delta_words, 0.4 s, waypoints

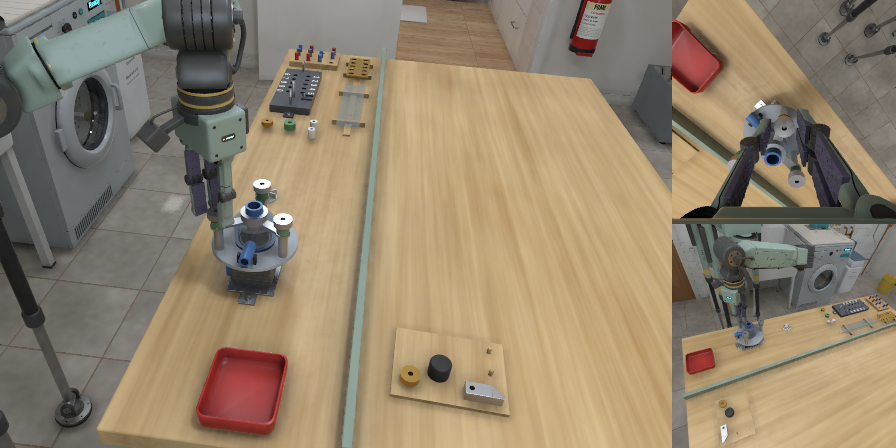R -133 424 585, 0 100 0, -67 0 75, 32. Camera 1413, 4 60 80, 100 -6 0

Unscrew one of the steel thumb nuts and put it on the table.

R near 1 cw 54
